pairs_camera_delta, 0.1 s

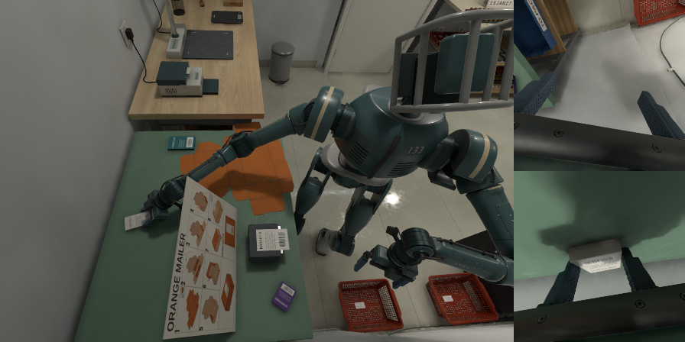R -439 184 906, -72 55 41, 34 80 -49, 55. L 376 330 729, -14 71 69, 91 36 -19, 110. Base. Camera 901, 5 -54 -84

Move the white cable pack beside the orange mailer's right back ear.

R: position x=+1 y=-13 z=-5 grip=-4 | L: position x=+0 y=+0 z=+0 | base forward=+0 left=+0 turn_left=+0.0
